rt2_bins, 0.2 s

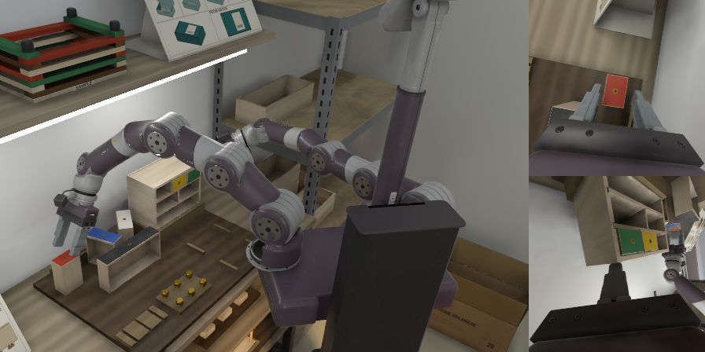R 581 306 235, 1 93 -38, -100 1 0, 0. L 283 685 145, -35 34 -87, 71 71 -1, 53. Base. Camera -866 490 1042, 83 -23 -51, -22 -97 8

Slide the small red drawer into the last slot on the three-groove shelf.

0 128 128 128 128 128 128 254 128 128 128 128 128 128 110 128 128 128
